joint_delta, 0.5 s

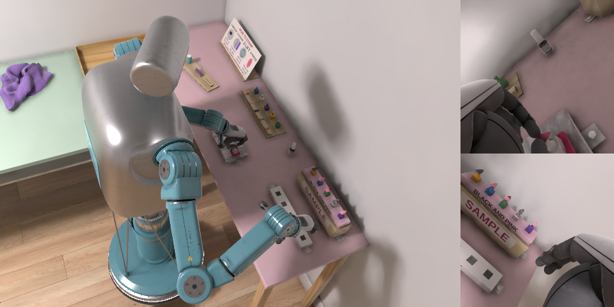R joints -21 54 35 129 56 -76 14, 364 -436 1003, 0 0 -100, 100 0 0, 96, tips 15 -12 123, 24 105 124, 6 106 125. L joints 13 11 -49 114 -16 -89 52, 384 51 852, 0 -1 -100, -100 -7 0, 0, tips 18 -38 105, 18 -59 108, 6 -45 65. Torso joints 365. Base. Camera -157 -846 2213, 30 51 -80, 91 -40 9

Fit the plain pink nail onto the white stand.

Rt500500500i499500500m499500500 L500500500499500500500504t500504501i500497500m500500500 B500500500
